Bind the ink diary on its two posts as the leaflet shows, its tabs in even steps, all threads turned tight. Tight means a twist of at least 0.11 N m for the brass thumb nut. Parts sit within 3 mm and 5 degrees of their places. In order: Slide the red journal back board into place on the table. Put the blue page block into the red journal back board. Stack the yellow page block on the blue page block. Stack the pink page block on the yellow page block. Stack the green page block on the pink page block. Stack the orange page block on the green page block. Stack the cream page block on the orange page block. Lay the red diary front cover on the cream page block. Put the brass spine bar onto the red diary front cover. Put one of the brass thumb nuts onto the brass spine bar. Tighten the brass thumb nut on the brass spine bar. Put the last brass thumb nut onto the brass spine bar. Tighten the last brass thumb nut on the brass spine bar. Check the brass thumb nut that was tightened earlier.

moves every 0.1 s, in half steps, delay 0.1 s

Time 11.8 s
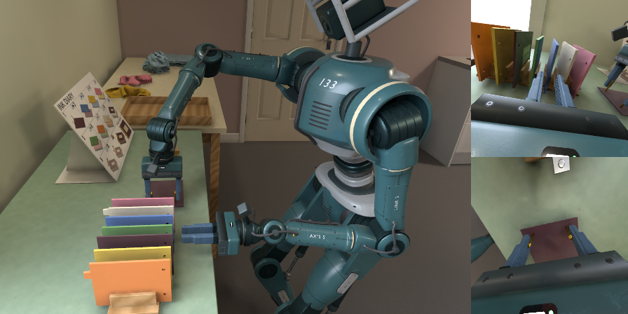C526 R461644463500600500402500479072e485552524 L479634411401500488488500599022e609637422

R525498506502466500500
R525500510500464500500
R525500510500464500500
R525500510502464500500
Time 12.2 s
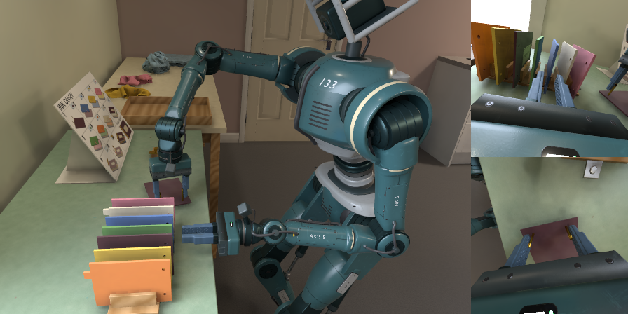C526 R466644464500600500411500454072e485551527 L479634411401500488488500599022e609637422

R522500512502466500500
R522500514500466500500
R522500516500464498500
R520500515502464500500
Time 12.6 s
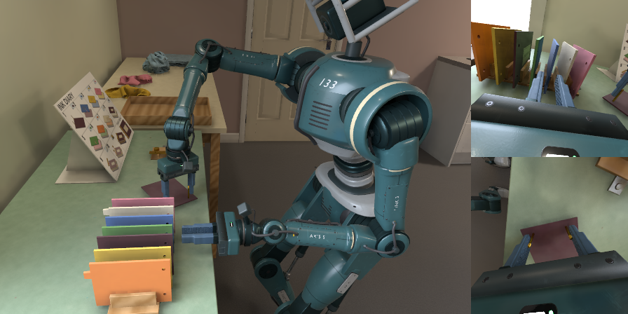C526 R471644467500600500424500435072e485550530 L479634411401500488488500599022e609637422

R520500515502464500500
R520500515500466500500e502490514
R518500517500466500500
R518500517500466500500
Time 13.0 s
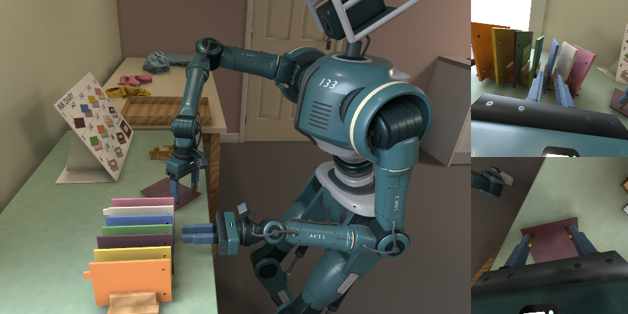C526 R476644470500600500447500415072e486549534 L479634411401500488488500599022e609637422

R516502517502468500500
R512504514502474500500
R507506509500484500500
R501508504500492500518
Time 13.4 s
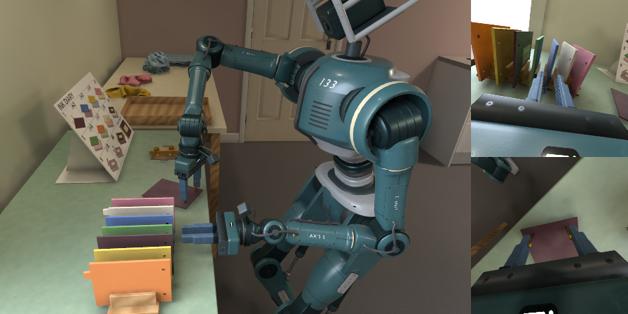C526 R479645474500600500467500406072e486549536 L480634411401500488488500599022e609637422

hold
R500502500
hold
R500498500
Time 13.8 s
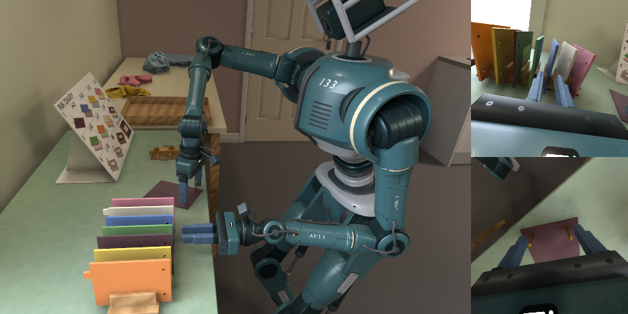C526 R479646474500600500469500405090e486549536 L480634411401500488488500599022e609637422

R500490500
R502478500
R505456505500498500500
R510438512500496500460
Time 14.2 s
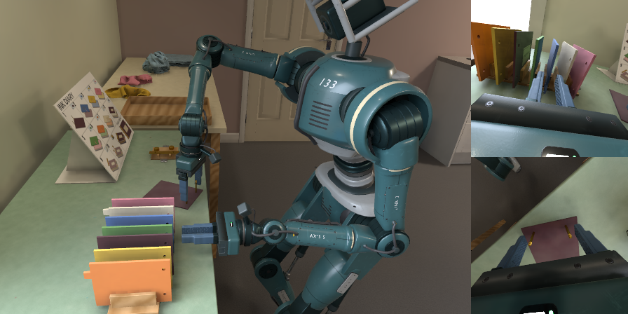C526 R479642474500600500469500405090e486546538 L479634411401500488488500599022e609637422

R520424525500494500460e518448541
R531416537500492500460
R537410546500492498460
R539410551500490498500
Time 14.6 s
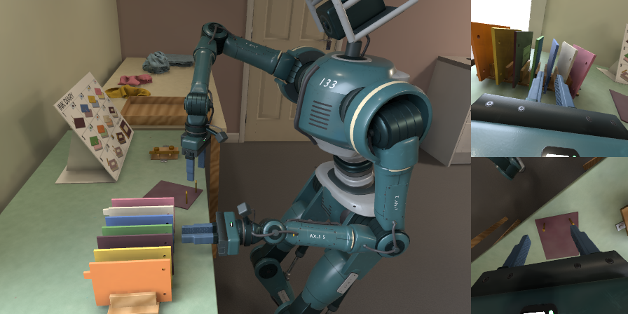C526 R484625480499600500474500404067e491535549 L480634411401500488488500599022e609637422

R532418556500488500500
R520430564502488500500e543472574
R498454577502490498500e542492578
R476476589502490498500e543514586
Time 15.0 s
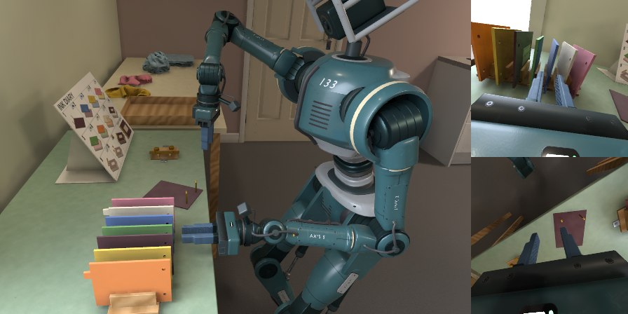C526 R489609493499600500482500402040e501530566 L480634411401500488488500599022e609637422

R460492599500488498500e545530586
R454498600500488500500
R451500602502490500500e543554574
R449502601502490500500e541554561
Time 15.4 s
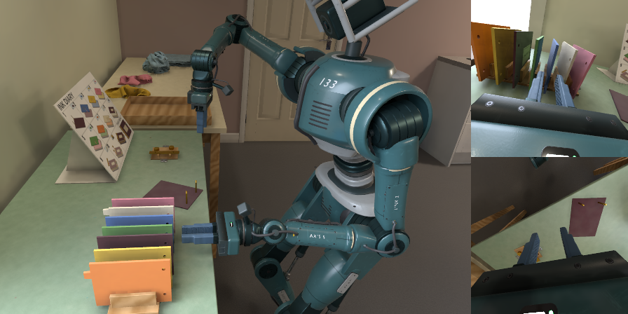C526 R482607511500600499489499401040e508536580 L479634411401500488488500599022e609637422

R447514593502488500500e536536544
R443526578502488500500e520528525
R436546559502490500500e499532508
R432566544502490500500e483528493
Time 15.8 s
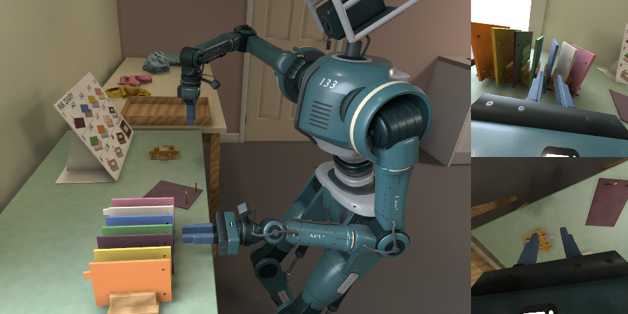C526 R469611532500600500499500400040e515547591 L480634411401500488488500599022e609637422

R430578535500488500500
R431580529500488500500
R431580526500490502500
R435574524500490502500
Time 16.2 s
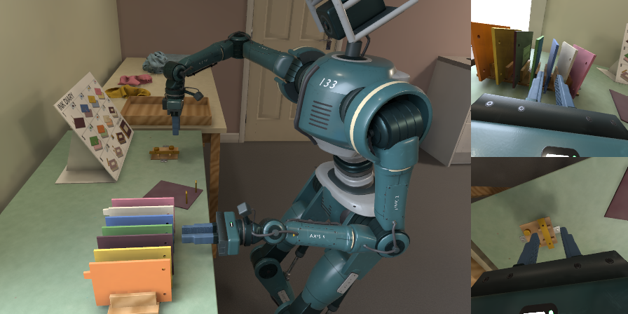C526 R456625540501600500506500400040e510551588 L480634411401500488488500599022e609637422

R450556518500492502500
R468536511
R485516504
hold
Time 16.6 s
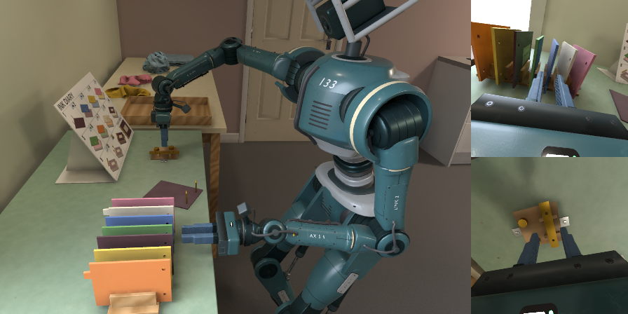C526 R445638544500600500511500401040e504555582 L479634411401500488488500599022e609637422

hold
hold
L488500500
L476500498498500500500
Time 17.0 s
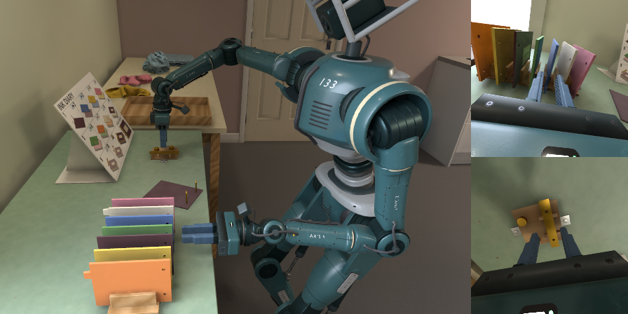C526 R445638544500600500511500401040e504555582 L479634411401500488488500599022e608637422

L466500499
R500500500500498500500 L462502498
L468500497
L476500498
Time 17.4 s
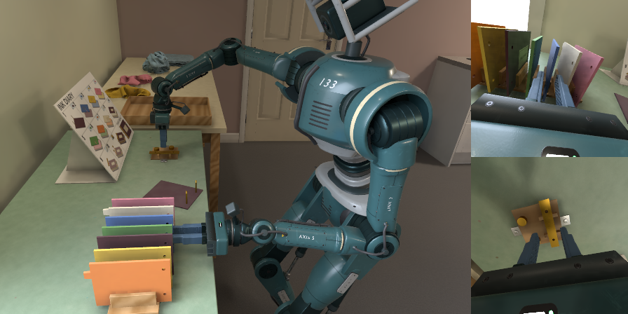C526 R445638544500600500512500401040e504555582 L471635410401500488488501599022e600639420

L488500500
hold
hold
L500500500500500500478
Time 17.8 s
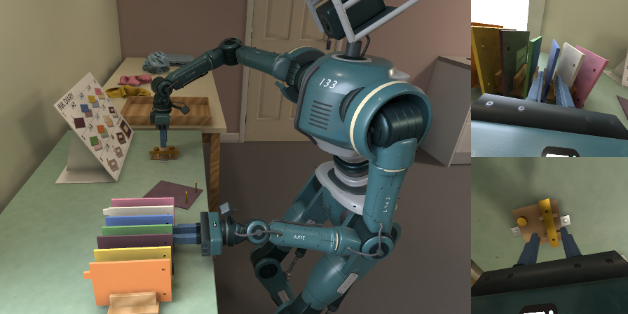C526 R445638544500600500512500401040e504555582 L470635410401500488488501599022e599639420

hold
hold
hold
hold
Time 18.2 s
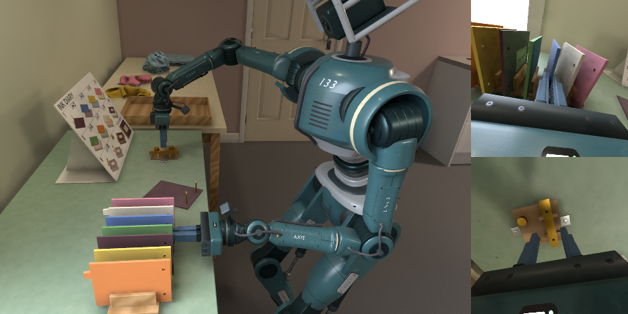C526 R445638544500600500512500401040e504555582 L470635410401500488488501599004e599639420

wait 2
Le502500486
hold
Le501498470
Le500498462
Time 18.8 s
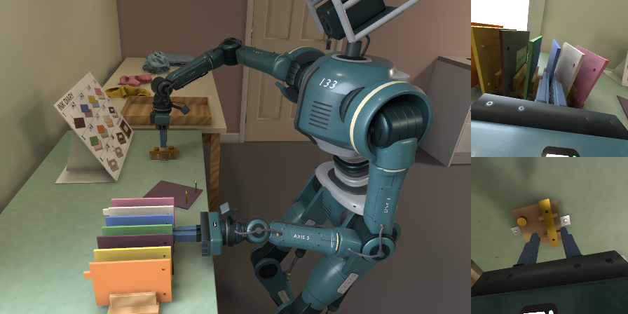C526 R445638544500600500512500401040e504555582 L470635410401500488488501599004e599639417

Le498496459
Le499496455
Le496492449
L500498500e493490440
